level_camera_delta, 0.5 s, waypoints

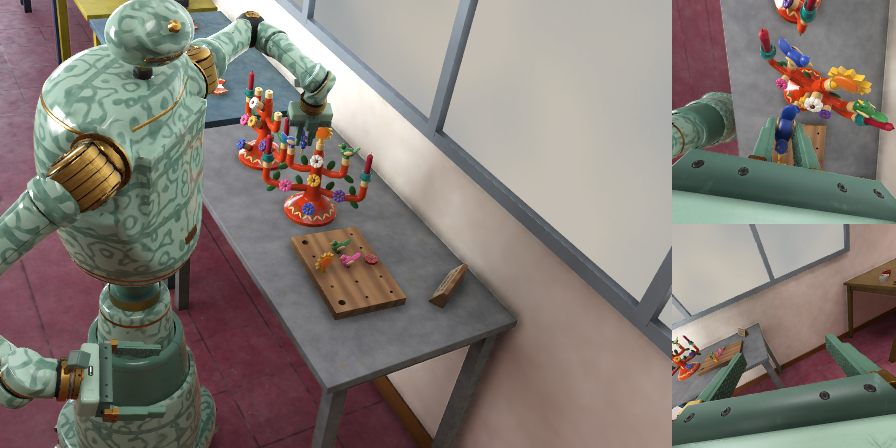R -161 969 777, 94 21 27, 25 12 -96, 110. L 61 1006 1658, -7 97 22, 97 1 23, 23. Base. Camera 2112, 9 61 79, 99 -15 0

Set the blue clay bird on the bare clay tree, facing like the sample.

R500500500 L422459672500489500496 B500500500
